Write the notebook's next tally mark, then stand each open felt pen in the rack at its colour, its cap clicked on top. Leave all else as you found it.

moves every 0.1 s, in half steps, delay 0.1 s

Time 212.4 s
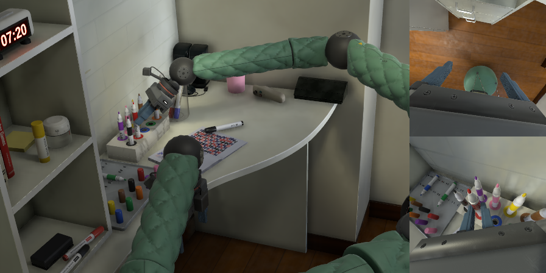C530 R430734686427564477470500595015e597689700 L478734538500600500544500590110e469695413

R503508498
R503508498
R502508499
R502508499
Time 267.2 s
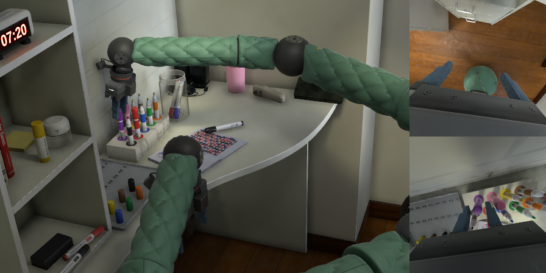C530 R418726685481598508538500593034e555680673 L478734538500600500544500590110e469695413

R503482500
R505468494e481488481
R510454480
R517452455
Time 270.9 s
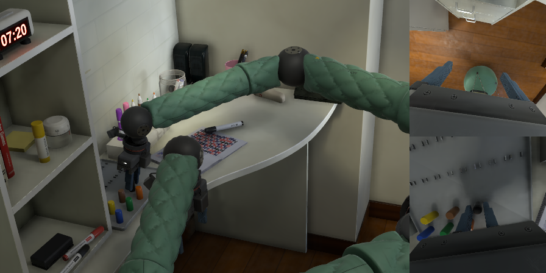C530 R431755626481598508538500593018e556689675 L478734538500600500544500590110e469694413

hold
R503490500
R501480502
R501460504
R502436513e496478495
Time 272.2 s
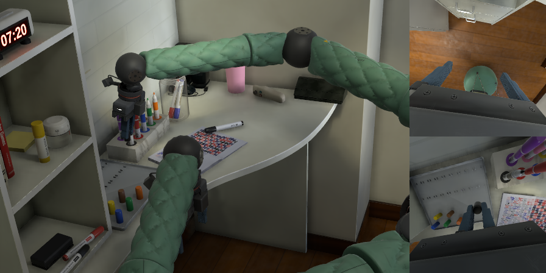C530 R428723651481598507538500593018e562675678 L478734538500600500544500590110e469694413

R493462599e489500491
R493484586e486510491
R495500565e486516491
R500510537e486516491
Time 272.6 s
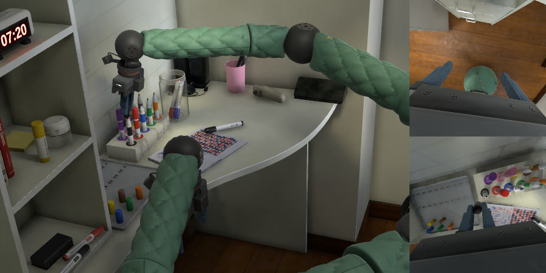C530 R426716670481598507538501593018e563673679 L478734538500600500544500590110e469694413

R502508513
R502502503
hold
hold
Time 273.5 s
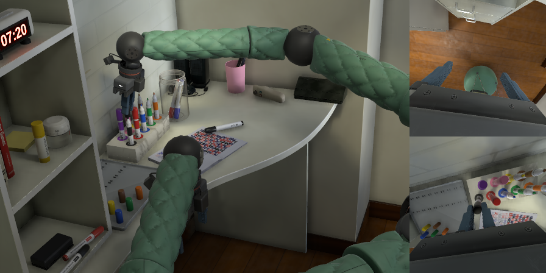C530 R426720675481598508538500593018e563675680 L478734538500600500544500590110e469695413

R503538500
R503534500
R501532502
R501526502
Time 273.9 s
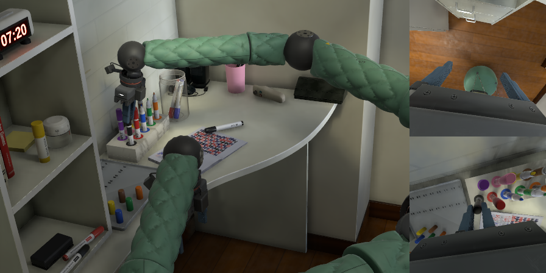C530 R426727675481598508538500593018e564679680 L478734538500600500544500590110e469695413

hold
R501522502
R501510502e485508489
R503500500e487502489
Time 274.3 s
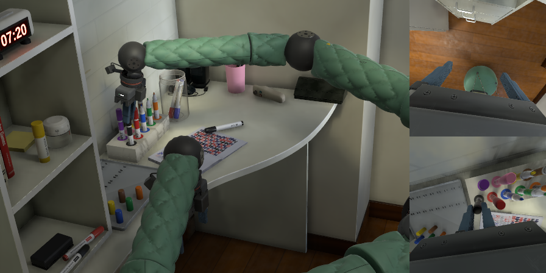C530 R426727675480598508538500593018e563679680 L478734537500600500544500590110e469695413

R503498500e487502489
R506496501
hold
hold
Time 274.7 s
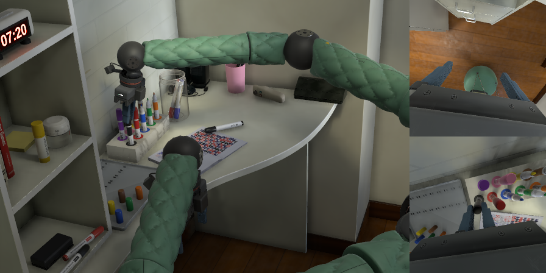C530 R426727675481598508538500593018e563678680 L478734538500600500544500590110e469694413

hold
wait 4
R503496500500500500516
hold
hold
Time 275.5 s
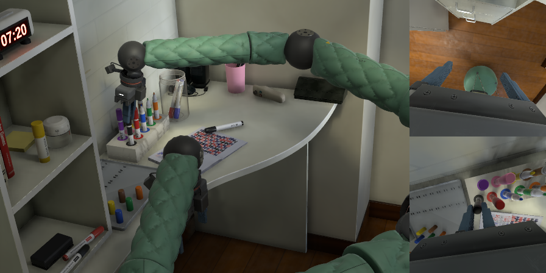C530 R426726676481598508538500593024e564678680 L478734538500600500544500590110e469694413

hold
R503492500
R503482500
R505466494
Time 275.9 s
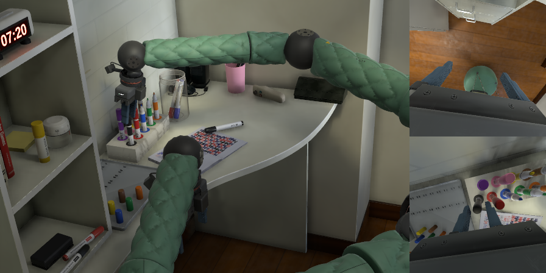C530 R426726676481598508538500593034e564678680 L478734538500600500544500590110e469694413

R509454479
R514454455
R521468430e494488492
R527490411e496496495
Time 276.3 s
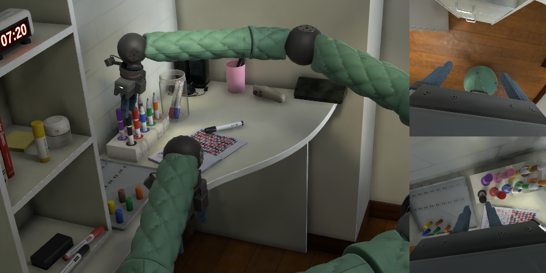C530 R428718669481598508538500593034e564675680 L478734538500600500544500590110e469694413

R529504400e494504495
R529514397e487510492
R528520398e486512491
R528526398e482516489
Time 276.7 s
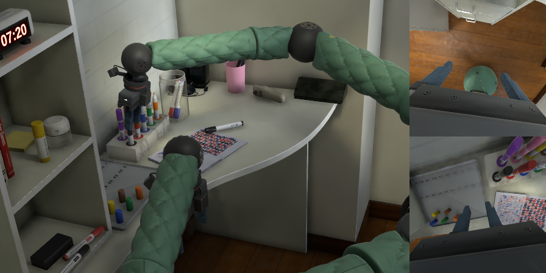C530 R433720649481598508538500593034e566673681 L478734538500600500544500590110e469694413

R526532402e477516485
R527540404
R523546409
R519556417
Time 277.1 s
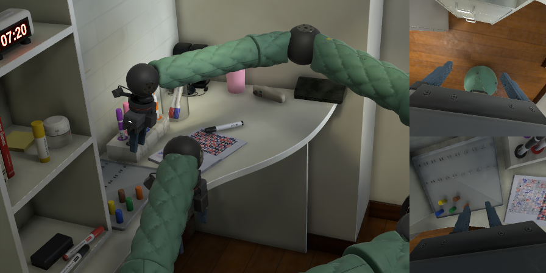C530 R438727629481598508538500593034e564674680 L478734537500600500544500590110e469694413

R513566429
R506562451e471536481
R503550470e479526485
R502526489e485518489
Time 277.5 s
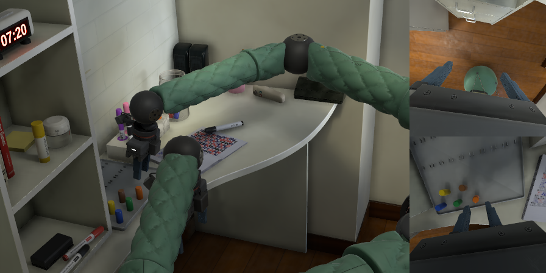C530 R440740616481598508538500593034e559680677 L478734538500600500544500590110e469694413

hold
R503498500
hold
hold
hold
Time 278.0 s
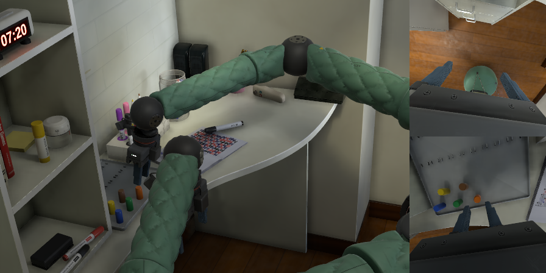C530 R440743615481598508538500593034e559681677 L478734538500600500544500590110e469694413

hold
R501498502
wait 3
R500506500
R498516501
R495530504
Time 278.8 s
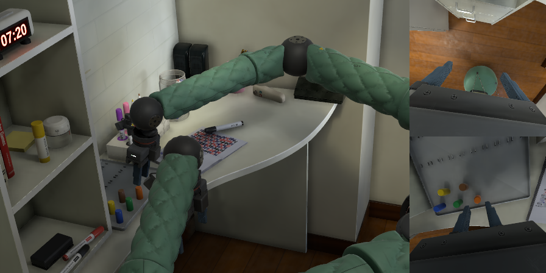C530 R439743615481598508538500593034e558681676 L478734538500600500544500590110e469694413

R494538505
R494540505
R495532504
R498522504
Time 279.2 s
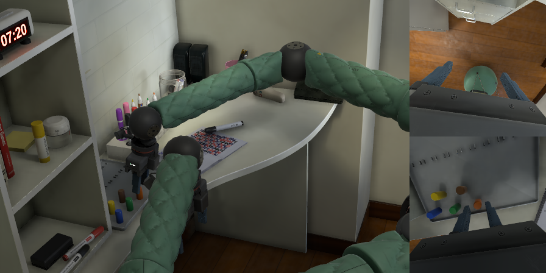C530 R438751616481598508538500593034e557686676 L478734538500600500544500590110e469694413

R500512503
hold
hold
hold
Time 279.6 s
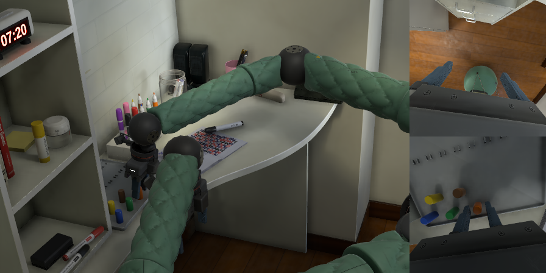C530 R437755616481598508538500593034e557688676 L478734538500600500544500590110e469694413

R503496500500500500466
hold
hold
hold
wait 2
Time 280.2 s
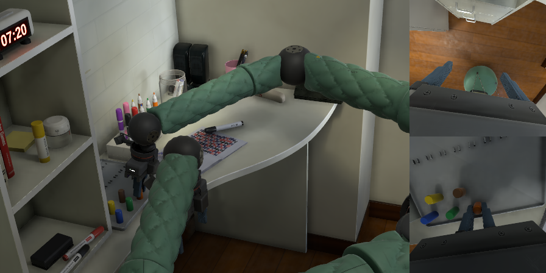C530 R437755616481598508538500593018e557688675 L478734538500600500544500590110e469694413

R501492502
R501482502
R503462508e498488497
R504440519e503476500
R505424541e509472506
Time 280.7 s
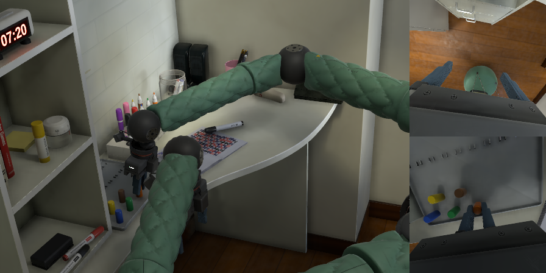C530 R437752617481598508538500593018e557686676 L478734538500600500544500590110e469694413

R507424564e521478515
R508428586e527482520
R509440597e527486520
R508446606e527492520
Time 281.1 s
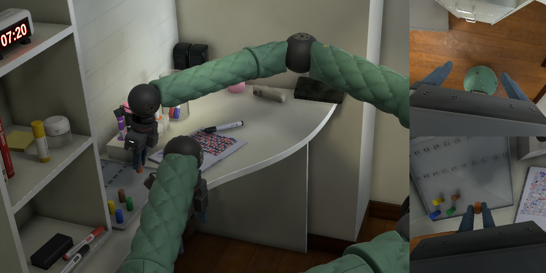C530 R438737629481598508538500593018e563680680 L478734538500600500544500590110e469694413

R508454610e526494518
R508458610e525496517
R509460612e523498515
R508460610e518500511
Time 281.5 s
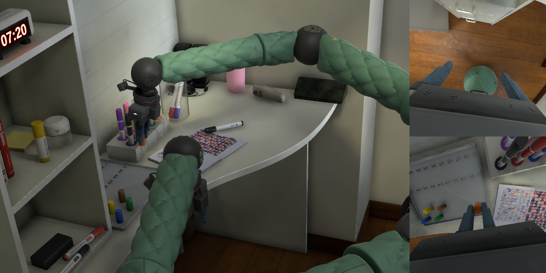C530 R439728650481598507538500593018e570676685 L478734538500600500544500590110e469695413

R511464613e514500509
R509466612e509500506
R509468615e508502504
R509470615e500502500
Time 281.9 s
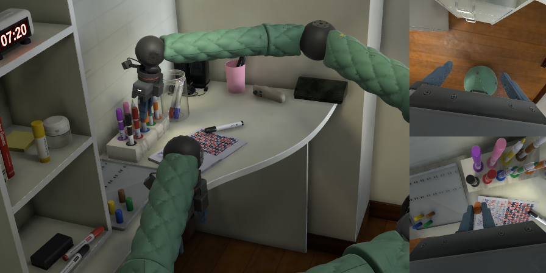C530 R440721673481598507538500593018e576675689 L478734538500600500544500590110e469694413

R509472612
R509476612
R509480615
R509490607e477508489
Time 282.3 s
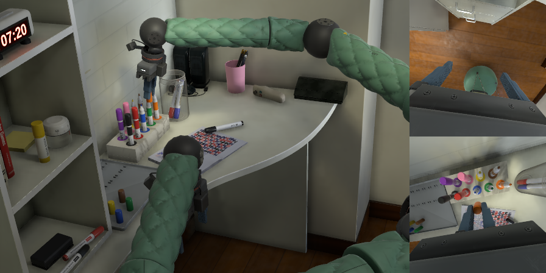C530 R442716697481598507538501593018e579674690 L478734538500600500544500590110e469695413

R507502591e478508486
R505510565
R505514534
R503510510
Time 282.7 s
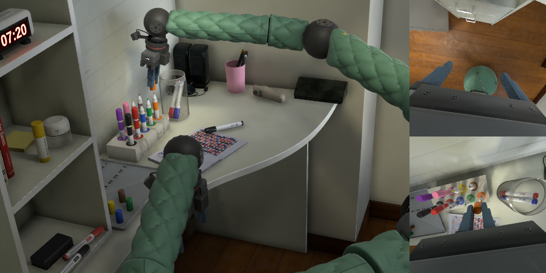C530 R443716716481598507538501593018e578675690 L478734538500600500544500590110e469695413

hold
hold
R502496499
hold
R502500499
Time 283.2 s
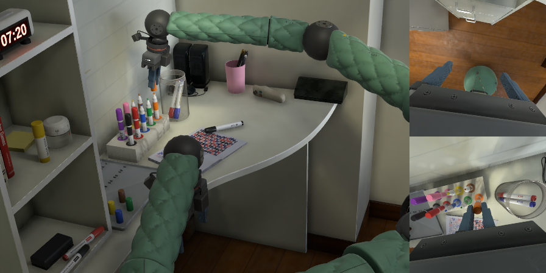C530 R443718717481598508538500593018e578676690 L478734538500600500544500590110e469694413

R502508499
R502520499
R503530498
R503534498
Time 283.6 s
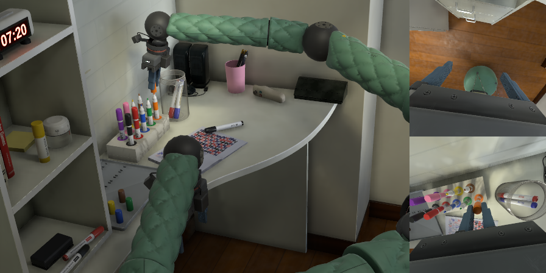C530 R443720717481598508538500593018e578677690 L478734538500600500544500590110e469694413

R502534499
R500532500
R500528500
R500526500
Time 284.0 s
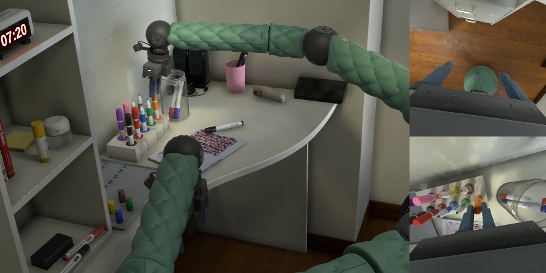C530 R443727717481598508538500593018e579680691 L478734538500600500544500590110e469694413

R500524500
R501516502
R503502500e480500490
R503496500
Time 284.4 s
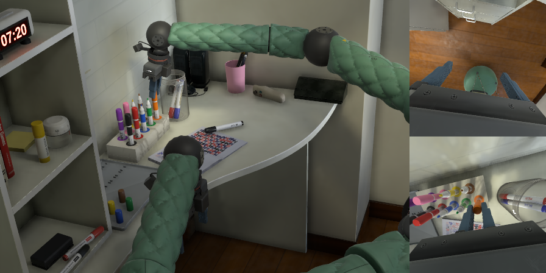C530 R443727717480598508538500593018e578681691 L478734537500600500544500590110e469695413

R504496499
hold
hold
hold
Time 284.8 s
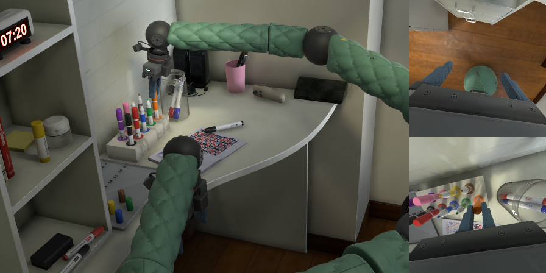C530 R443726717481598507538500593018e579680691 L478734538500600500544500590110e469695413

R503496500500500500516
hold
hold
hold
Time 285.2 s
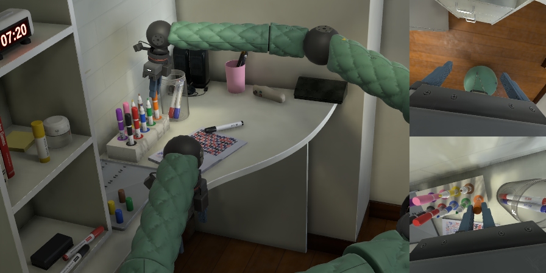C530 R443726718480598507538501593026e579680691 L478734538500600500544500590110e469694413

R502496496
hold
R502490499
R502480499
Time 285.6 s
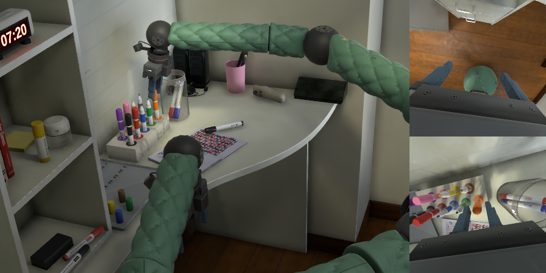C530 R443726717481598507538501593034e579680691 L478734538500600500544500590110e469694413

R502466489
R500454473
R496454446
R492466417e477486485
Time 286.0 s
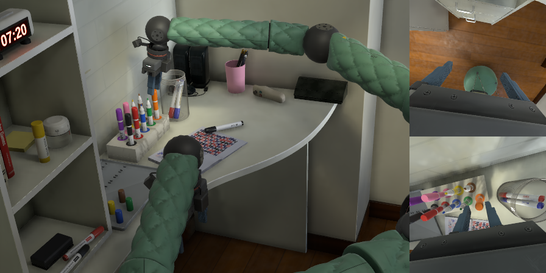C530 R443721715481598507538501593034e579678691 L478734538500600500544500590110e469694413

R491484395e477488485
R489494387
R489502382
R487506383
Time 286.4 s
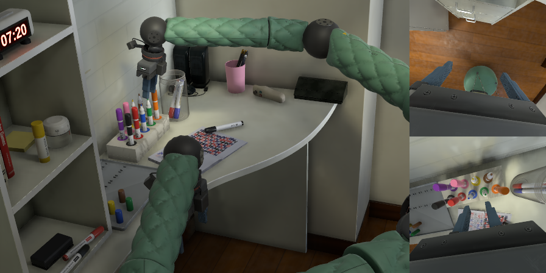C530 R441717696481598508538500593034e578674690 L478734538500600500544500590110e469695413

R489510387e462506478
R489512382e460504475
R488512388e458508473
R488516385e450512469
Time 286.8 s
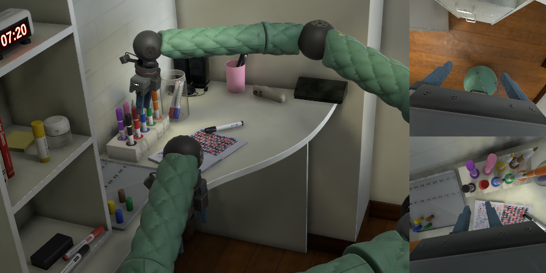C530 R438719673481598508538500593034e574674687 L478734538500600500544500590110e469694413

R486518389e448510466
R487522391e450510465
R488524388
R489526392500500500500
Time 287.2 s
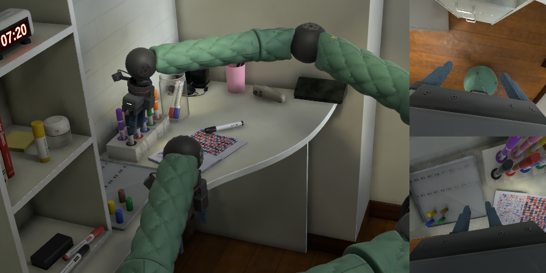C530 R434724649481598508538500593034e567674682 L478734538500600500544500590110e469694413

R487532393
R485538395e442522453
R484546403e443520452
R482552414
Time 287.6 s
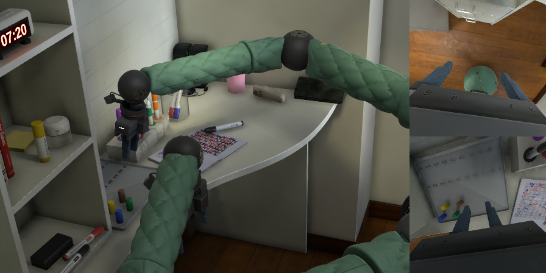C530 R431731627481598508538500593034e558677675 L478734537500600500544500590110e469694413

R487552438
R491544460
R496524481
hold
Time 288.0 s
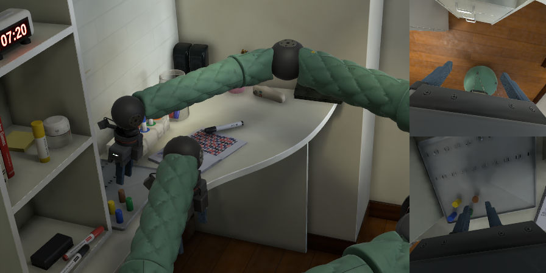C530 R428742613481598508538500593034e550681669 L478734538500600500544500590110e469694414

hold
hold
R501498502
R501502502
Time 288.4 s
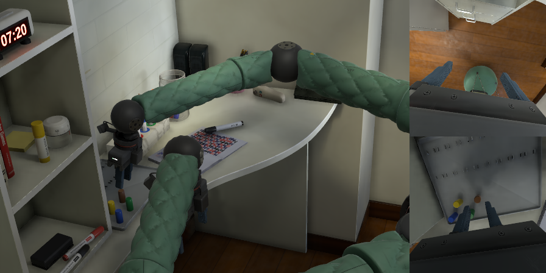C530 R428743612481598508538500593034e550682668 L478734538500600500544500590110e469694413

R498510501
R497522502
R495536504
R495540504
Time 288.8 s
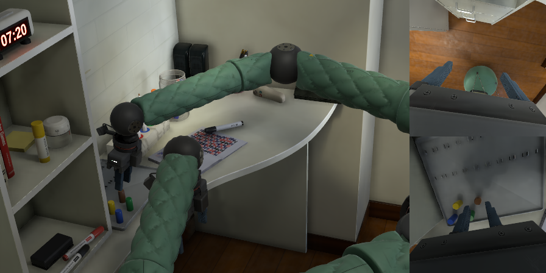C530 R427746612481598508538500593034e549684668 L478734537500600500544500590110e469694413

R495536504e485526486
R495528504e484518485
R498514504e489514488
R501506502e490514490
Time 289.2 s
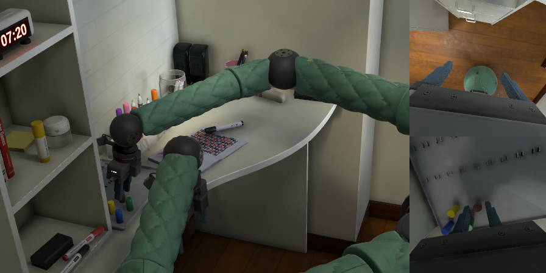C530 R425754613481598508538500593034e548687667 L478734538500600500544500590110e469694414

Re491512491
hold
hold
hold
